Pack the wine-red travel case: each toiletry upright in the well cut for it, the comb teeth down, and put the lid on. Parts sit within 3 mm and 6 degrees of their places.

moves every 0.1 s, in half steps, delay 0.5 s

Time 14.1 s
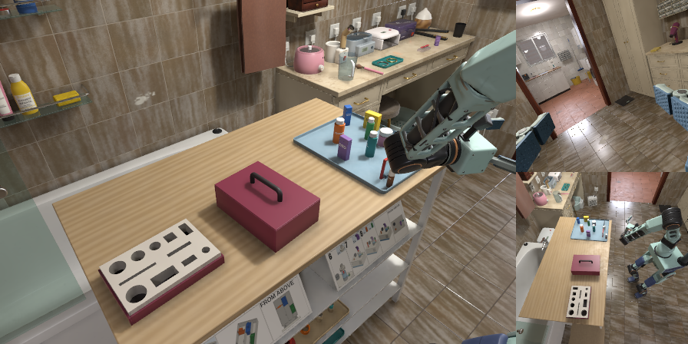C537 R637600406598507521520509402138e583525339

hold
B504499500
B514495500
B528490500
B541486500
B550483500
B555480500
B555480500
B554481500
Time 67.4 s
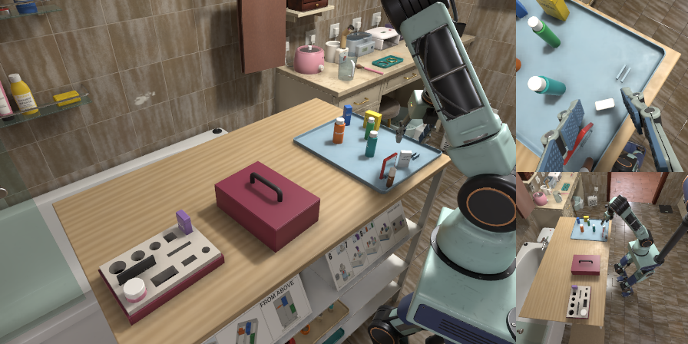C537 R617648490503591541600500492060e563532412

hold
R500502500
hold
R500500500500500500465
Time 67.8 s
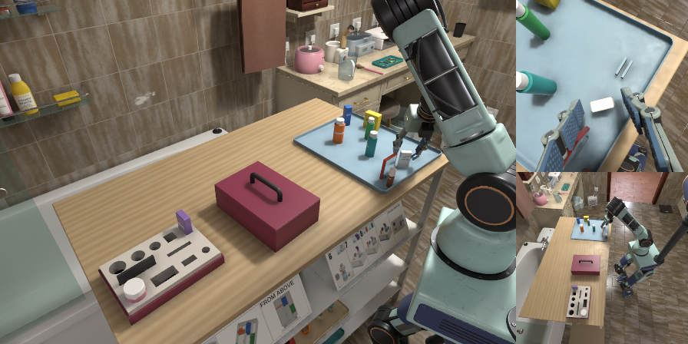C537 R617658490503591540600500491060e563537418

hold
R500500500
hold
hold
hold
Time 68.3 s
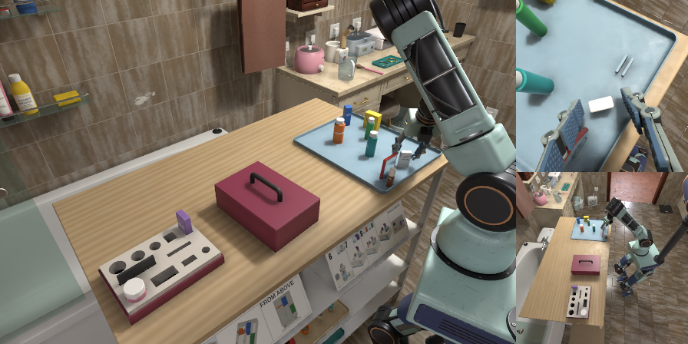C537 R617659490503591541600500491060e563538419

hold
hold
R500486500
R500468500
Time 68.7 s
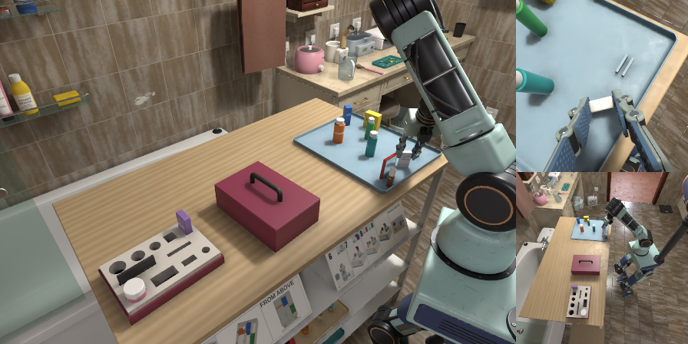C537 R617659490503591541600500491033e563538419

R500438500
R496418499
R480410489e484464431
R459420476500498500500e473468419
R436436462499494499500e470470408
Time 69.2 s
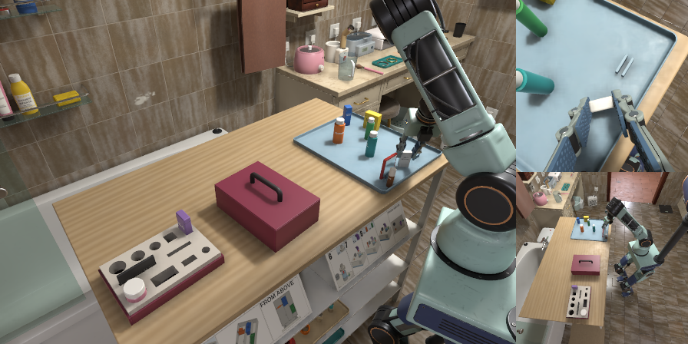C537 R617657490503591541600500491033e564536417

R422452451499492499500e470476400
R415468444500490500500e469484401
R411476442500488500500e469492401
R409482441500486500500e469502404
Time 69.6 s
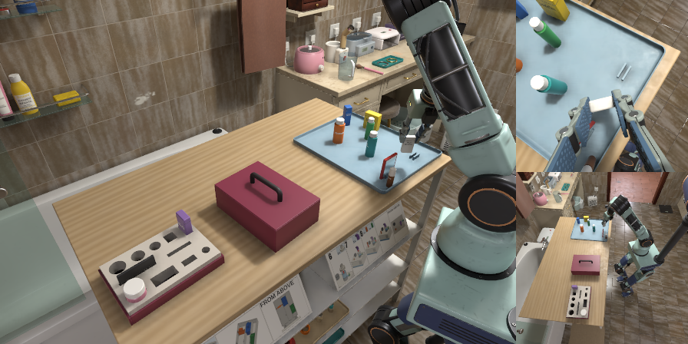C537 R613638487503591541600500492033e561528402

R408486439497484500500
R408488439497484500500
R411490442499484501500
R408492439499484501500
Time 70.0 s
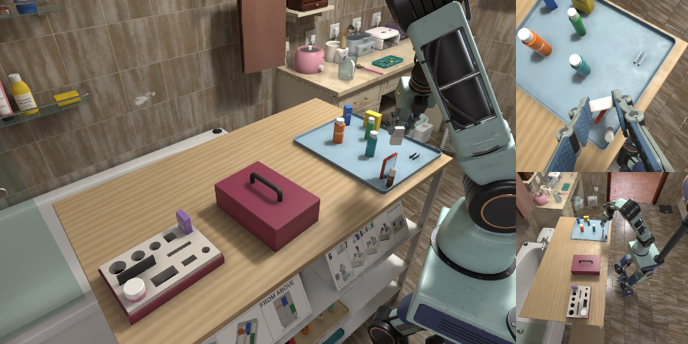C537 R597630477501591541600500498033e555523380

R412494441500486500500
R411496442500486500500
R409498441499484501500
R408498439499484501500
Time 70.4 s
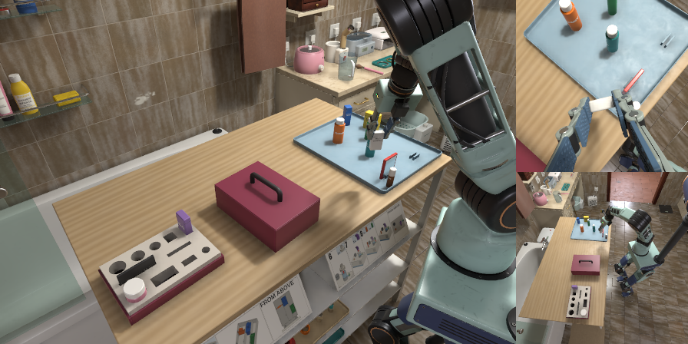C537 R575627462496591541599500511033e549527359

R408498439499484501500
R409500441499484501500
R409500444499484501500
R408502442499484501500
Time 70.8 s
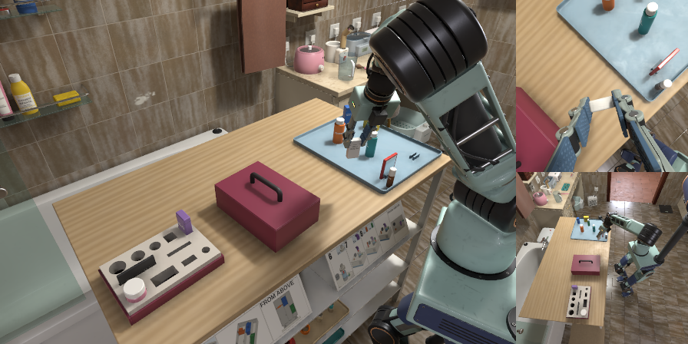C537 R558625451493591541598499520033e545534339

R411502442499486501500
R409502441499484501500
R409502441500484500500
R409504441500484500500
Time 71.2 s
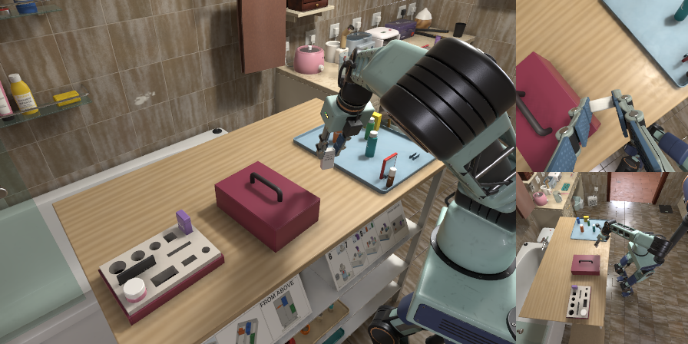C537 R538625438488591539595500531033e547542323

R411506442499486501500
R411506442499484501500e501524479
R408508442499484501500
R409510441499484501500
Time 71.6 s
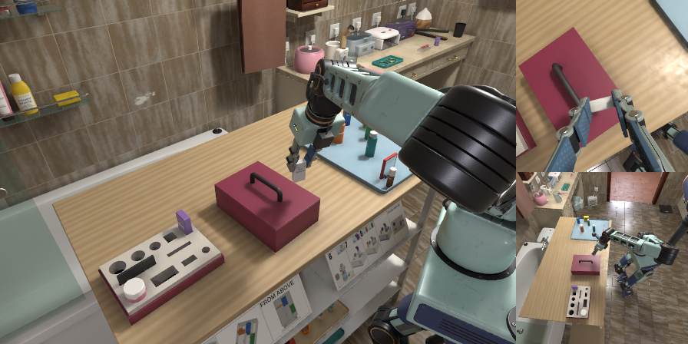C537 R518625425483591537591499542033e549548313

R411512442499484501500
R412512444500486503500
R409516441499486501500
R412522444499486501500e480530497
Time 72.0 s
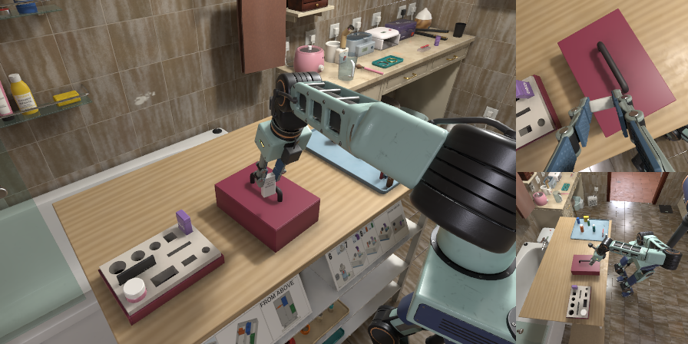C537 R495627411479591535585499553033e549554308

R412528444499488501500
R421538449500492503500
R431548456500494503500
R455558472
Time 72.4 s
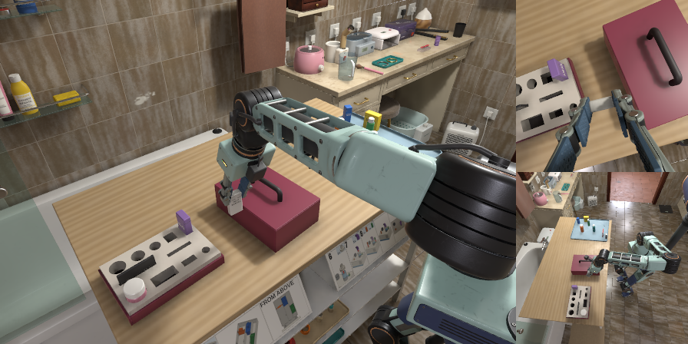C537 R478629399476591533580499560033e547558306

R477560486
R494546497
R500526500
R501512501
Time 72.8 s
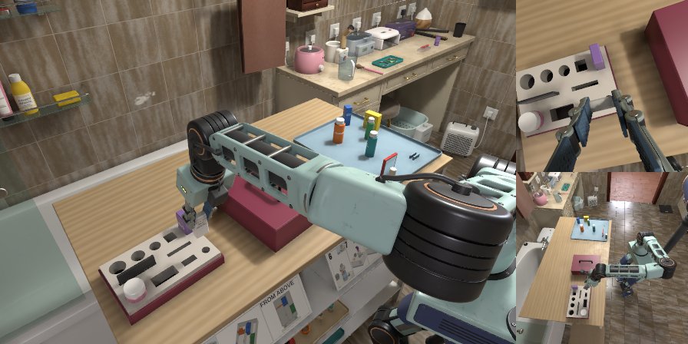C537 R460636387474591531575499566033e542567306

hold
hold
hold
R501500499
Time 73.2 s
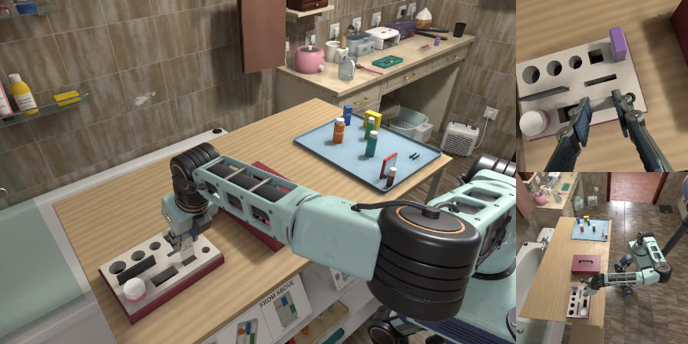C537 R455648384473591530574500567033e540572306

R500502497
R499506496
R499508499
R500510500
R500510500
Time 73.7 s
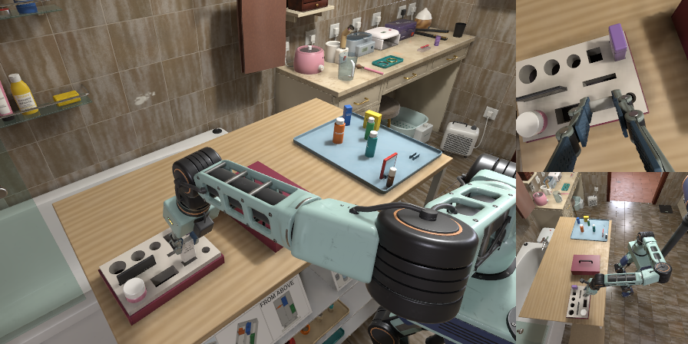C537 R455648385473591530574500567033e540572306

R500512500
R500512500
R500510500
R500510500
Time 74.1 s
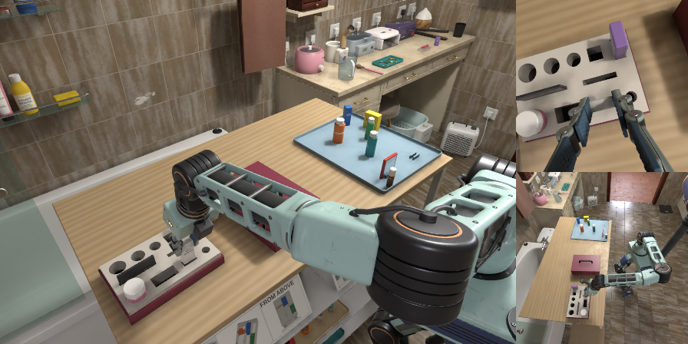C537 R455649384473591531574500567033e540572306

R501510501
R501512501
R500512500
R500510500
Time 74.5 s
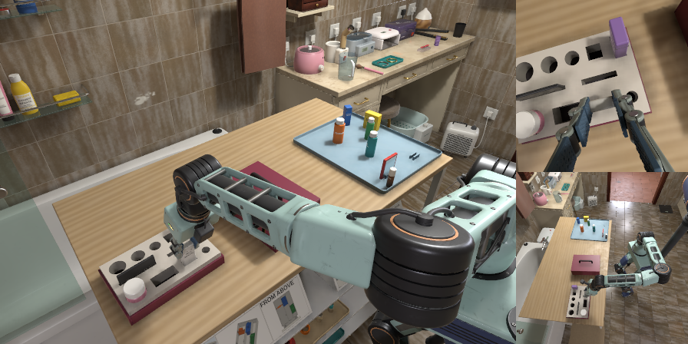C537 R455652384473591530574500567033e539573306

R500510500e499508499
R501512499e497514497
R500512500
R500510500
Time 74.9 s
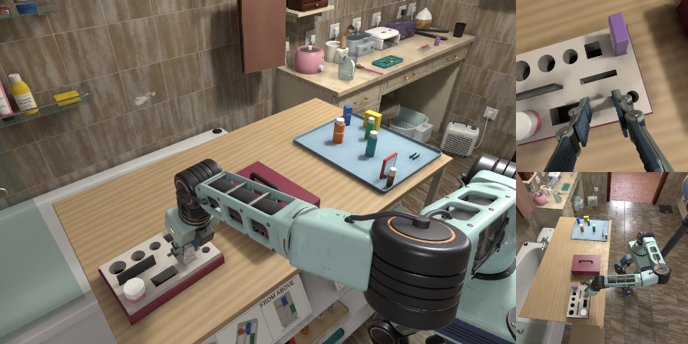C537 R455654384473591530574500567033e539574306

R500508500
hold
hold
R500502500500500500510
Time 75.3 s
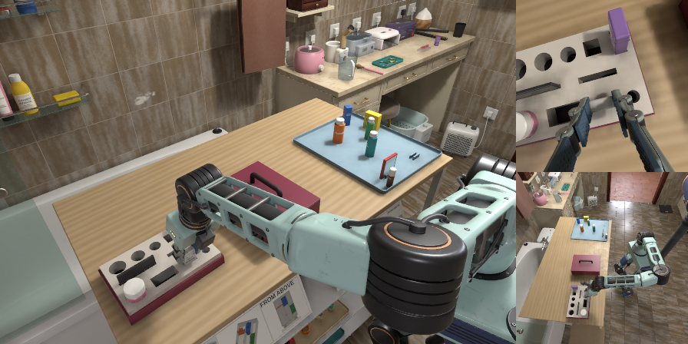C537 R455657384473591530574500567033e539577305

R500502500500500500507
R500500500
hold
R500492500
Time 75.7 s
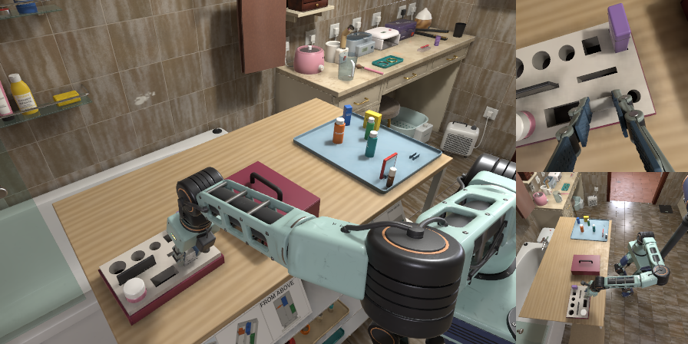C537 R455658384472591530574500567033e539577305

R500478500
R501456501
R503432503
R516426518
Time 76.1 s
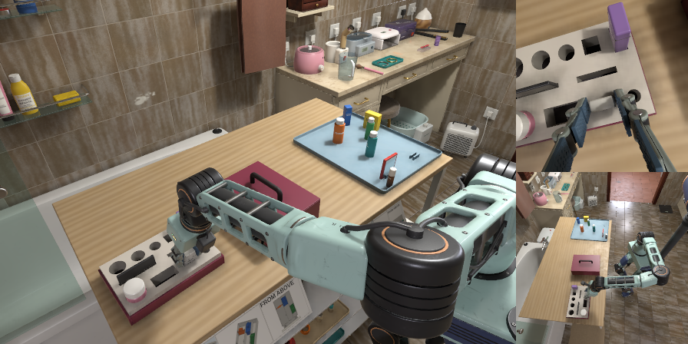C537 R455658384473591530574500567040e539577305

R537438542
R555452564
R565462573e507458518
R569472578501500501500e504464521
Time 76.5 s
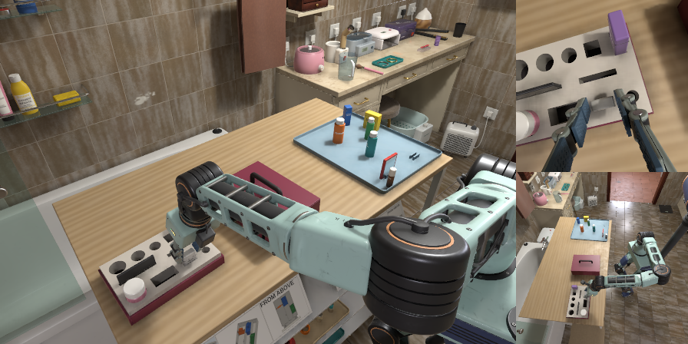C537 R455649384472591530574500567040e540572305

R569482578
R569486578503500500500
R568486579
R571488579503498500500e494464540
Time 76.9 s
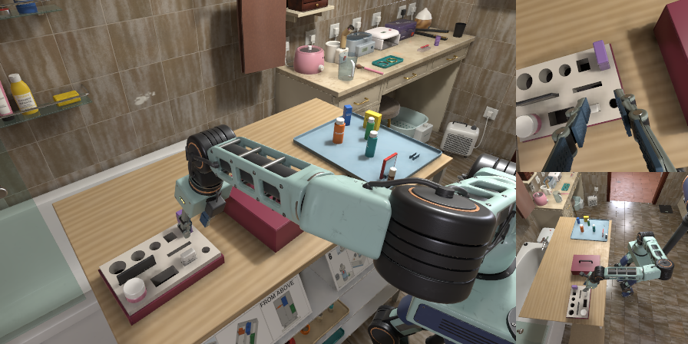C537 R464638395472591530574500567040e542562309

R571490579
R572492580503500500500
R568494579503500503500
R571494579503500503514e493468561
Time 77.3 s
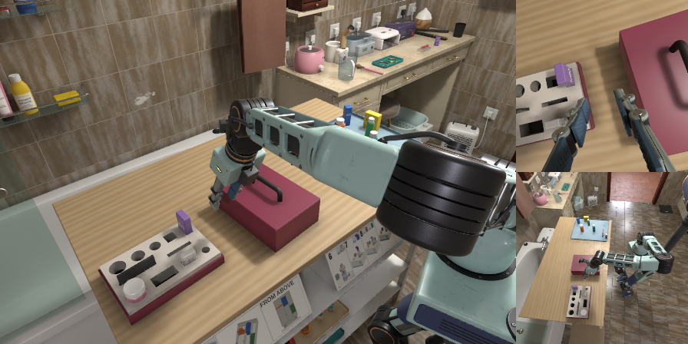C537 R480634412471591531574501568040e543553316

R569496578
R569496578503500500500
R572496580
R571498579501500501500e494478579
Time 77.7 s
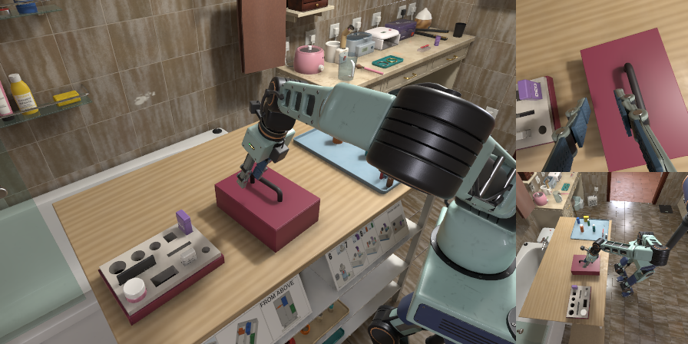C537 R495632429470590532573500568040e542544328

R569498580
R569498580504500501500
R571498579
R572500578501500501500e503494588
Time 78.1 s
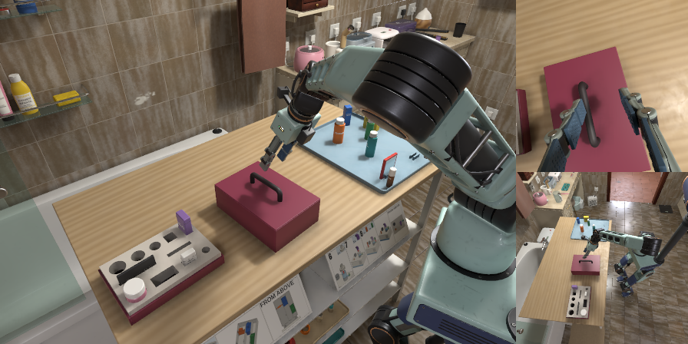C537 R511631447468589533573500569054e540537344

R571500579501500501500e503500591
R571500582503500503500e509504590
R569500580e513508589
R571502579503500500500e516512589
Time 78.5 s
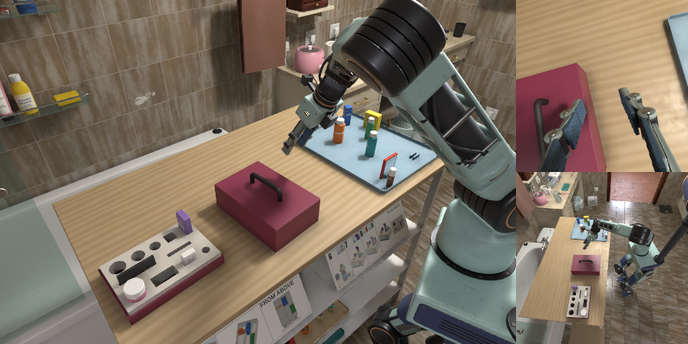C537 R527631464467588534572500569054e541533363

R569502578504500501500e517516588
R571502579e523520590
R571502579503500503500e527524589
R572504580
